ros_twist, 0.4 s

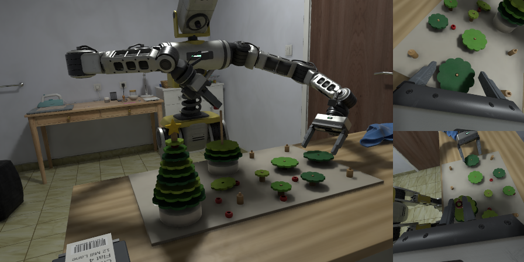R 400 -76 240, 0 71 -71, 100 0 0, 19. L 510 254 64, 15 -69 -71, -98 -21 0, 101. Base. Camera 1219 -460 377, -91 34 -24, 37 93 -6

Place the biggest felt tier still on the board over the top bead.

right_twist: {linear: {x: 0.000, y: 0.033, z: -0.025}, angular: {x: 0.00, y: 0.00, z: 0.00}}
right_gripper: {position: 0.016}
left_twist: {linear: {x: 0.000, y: 0.001, z: -0.037}, angular: {x: 0.00, y: 0.00, z: 0.02}}
left_gripper: {position: 0.101}
cmd_vel: {linear: {x: 0.000, y: 0.000}, angular: {z: 0.000}}
